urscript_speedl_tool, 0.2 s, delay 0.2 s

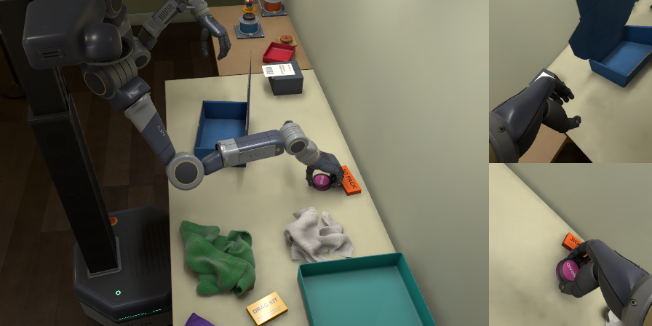R 238 1019 987, 0 100 0, 96 0 28, 52, tips 16 14 124, 21 81 125, 4 81 125, -12 75 122, -27 77 109. L -112 883 1490, -8 98 -19, -92 0 39, 40, tips 15 -20 124, 21 -74 125, 4 -75 125, -12 -75 122, -28 -77 109. Base. Camera 1034, 0 69 72, 100 0 0

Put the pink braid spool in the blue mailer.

speedl(in_tool([0.002, -0.005, -0.025, 0.00, 0.00, 0.00]), a=5) # right
rq_move(156) # right
set_thumb([0.000, 0.000, 0.000]) # right
set_index([0.000, 0.000, 0.000]) # right
set_middle([0.000, 0.000, 0.000]) # right
set_ring([0.000, 0.000, 0.000]) # right
set_little([0.000, 0.000, 0.000]) # right
speedl(in_tool([0.000, 0.000, 0.000, 0.00, 0.00, 0.00]), a=5) # left
rq_move(149) # left
set_thumb([0.000, 0.000, 0.000]) # left
set_index([0.000, 0.000, 0.000]) # left
set_middle([0.000, 0.000, 0.000]) # left
set_ring([0.000, 0.000, 0.000]) # left
set_little([0.000, 0.000, 0.000]) # left
set_base([0.000, 0.000, 0.00])
